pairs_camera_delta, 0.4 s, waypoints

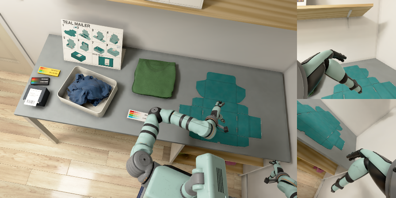R 660 392 1304, -5 43 90, 39 -82 42, 81, tips 13 -10 103, 18 89 104, 3 90 105. L 402 72 1292, 65 12 75, 1 99 -16, 81, tips 13 10 103, 18 -89 104, 3 -90 105. Base. Camera 1496, 5 -43 -90

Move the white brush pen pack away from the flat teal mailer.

R: position x=+0 y=+0 z=+0 rotation rx=+0.0 ry=-0.1 rz=+0.1 | L: position x=-32 y=-69 z=-40 rotation rx=+6.0 ry=+36.6 rz=-19.9 thumb thumb_x=+0 thumb_y=+0 thumb_z=+0 | base forward=+0 left=+0 turn_left=+0.0
